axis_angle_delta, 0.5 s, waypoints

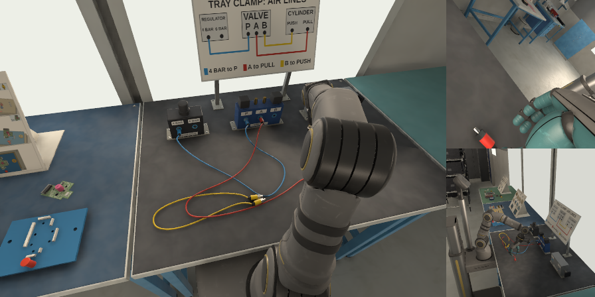R 300 -211 62, 0 0 -100, -99 -16 0, 30, tips 13 18 104, 17 61 105, 4 61 105. Base. Head -12 49. Camera 16 142 556, 64 -14 -75, -21 -98 0

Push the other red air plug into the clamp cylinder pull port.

position: -0.1 -0.3 -4.9; rotation: -0.07 0.02 1.00 0.8; gripper: 3.0; thumb: -0.1 0.0 0.0; index: 0.0 0.1 0.0; middle: -0.1 0.0 -0.1
